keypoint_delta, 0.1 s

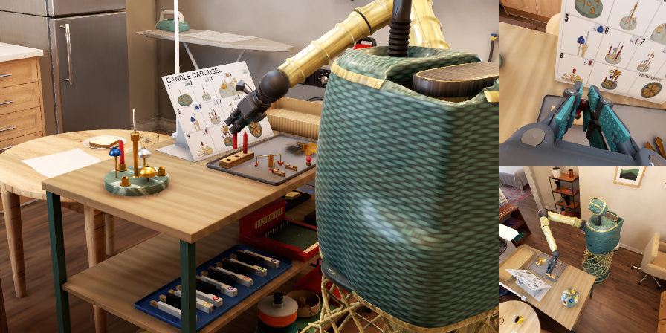R -38 573 2039, -52 68 51, 70 0 72, 13. Base. Camera 708, 1 33 94, 100 -2 0

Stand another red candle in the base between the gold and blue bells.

R481484477503500502484500485 B500500500
